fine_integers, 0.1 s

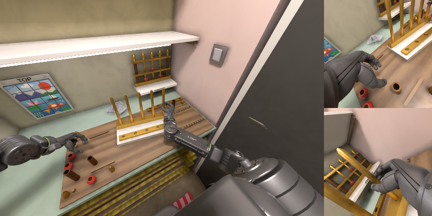R 591 -291 148, 98 18 0, 18 -98 2, 15, tips 12 25 105, 20 53 105, 5 53 105, -9 36 47, -18 35 42. L 524 172 123, -14 -30 -94, -94 34 4, 35, tips 13 -15 105, 20 -63 106, 5 -63 105, -8 -34 56, -18 -33 50. Base. Camera 128 -38 592, 66 -34 -67, -46 -89 0
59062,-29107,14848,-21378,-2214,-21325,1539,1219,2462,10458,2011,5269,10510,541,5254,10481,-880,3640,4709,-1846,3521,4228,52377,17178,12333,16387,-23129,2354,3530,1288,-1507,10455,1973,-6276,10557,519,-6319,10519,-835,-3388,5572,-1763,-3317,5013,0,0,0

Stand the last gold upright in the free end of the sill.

58898,-29081,14856,-21381,-2204,-21322,2519,1222,1993,10460,2011,5828,10519,541,5818,10474,-880,3590,4909,-1796,3421,4378,49776,17324,10625,14375,-23090,3261,3058,1293,-1638,10389,1965,-6254,10494,520,-6247,10447,-835,-3388,5432,-1762,-3216,5023,-2,-1,-1
